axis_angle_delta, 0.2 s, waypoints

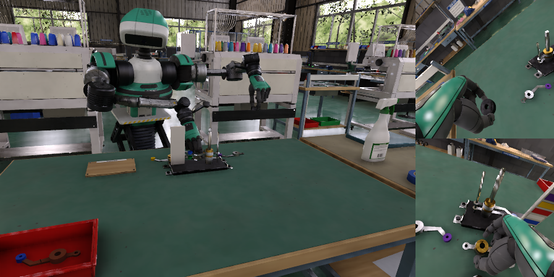R 511 69 22, 15 31 -94, 88 -47 -1, 26, tips 15 18 124, 15 75 126, 6 43 74, -10 40 66, -21 39 59. L 549 318 203, -1 0 -100, -97 23 1, 15, tips 16 -26 124, 16 -67 125, 7 -45 63, -10 -43 56, -22 -42 51. Base. Camera 1396 -486 428, -79 52 -31, 54 84 3

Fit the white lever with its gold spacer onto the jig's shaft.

right position: 0.1 0.0 -0.3; rotation: 0.49 -0.87 -0.08 0.1; gripper: 2.5; thumb: 0.0 0.0 0.0; index: 0.0 -0.1 0.0; middle: 0.0 0.0 -0.1; ring: 0.0 0.0 0.0; little: 0.0 0.1 0.0
left position: 0.0 0.0 0.0; rotation: -0.04 0.11 -0.99 0.6; gripper: 0.0; thumb: 0.0 -1.4 -0.3; index: 0.2 1.4 -0.4; middle: 0.0 0.0 0.0; ring: 0.0 0.0 0.0; little: 0.1 0.1 0.1
base: 0.0 0.0 0.0
